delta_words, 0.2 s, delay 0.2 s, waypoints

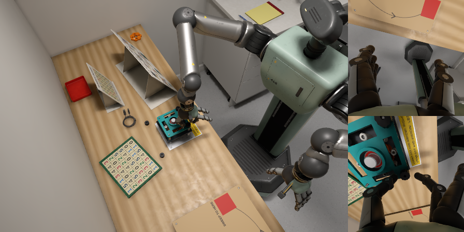R 31 1096 617, 5 100 1, 96 -6 26, 37, tips 0 -28 145, 23 103 128, 0 26 147, -23 103 128. L 368 944 257, 0 100 0, -61 0 80, 126, tips 0 76 145, 23 -74 147, 0 -74 147, -23 -74 147. Base. Camera 1222, -3 86 51, 100 4 0

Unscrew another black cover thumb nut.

R near 2 cw 54 close 1t500500500i500500500m500500500r500500500 L down 1 tipaway 0 B500500500
